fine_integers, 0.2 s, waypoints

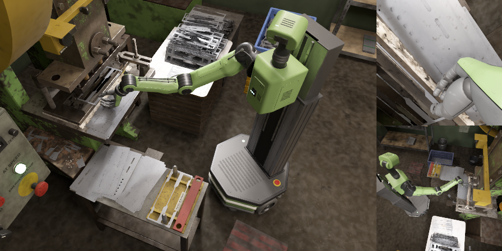R 724 -479 819, 79 -57 -22, -18 13 -98, 14, tips 15 32 125, 21 61 126, 4 62 125, -12 62 122. Base. Camera 852 659 1978, -30 -53 -79, -88 48 1
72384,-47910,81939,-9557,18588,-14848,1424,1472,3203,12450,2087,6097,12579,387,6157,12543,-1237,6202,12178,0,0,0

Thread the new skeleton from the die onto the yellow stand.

73072,-48369,81634,-9503,18426,-14879,573,1472,3692,12448,2086,5512,12574,388,5672,12539,-1235,5717,12175,-1,0,0
